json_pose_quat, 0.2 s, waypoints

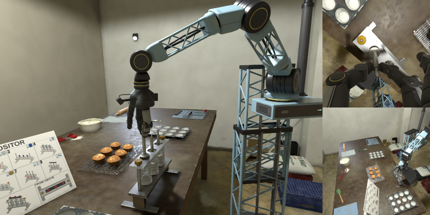R 313 -769 306, -6 -1 -100, -95 -32 6, 7, tips 0 -17 175, 30 95 176, 0 14 177, -30 94 176. Base. Camera 1132 -773 566, -98 10 -20, 10 99 -3
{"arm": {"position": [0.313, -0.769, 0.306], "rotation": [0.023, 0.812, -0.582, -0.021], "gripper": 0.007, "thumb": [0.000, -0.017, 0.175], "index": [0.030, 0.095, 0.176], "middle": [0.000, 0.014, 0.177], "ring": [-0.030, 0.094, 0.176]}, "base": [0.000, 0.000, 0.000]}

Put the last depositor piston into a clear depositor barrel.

{"arm": {"position": [0.313, -0.769, 0.287], "rotation": [0.020, 0.813, -0.582, -0.017], "gripper": 0.000, "thumb": [0.000, 0.001, 0.166], "index": [0.030, 0.096, 0.176], "middle": [0.000, -0.014, 0.163]}, "base": [0.000, 0.000, -0.001]}
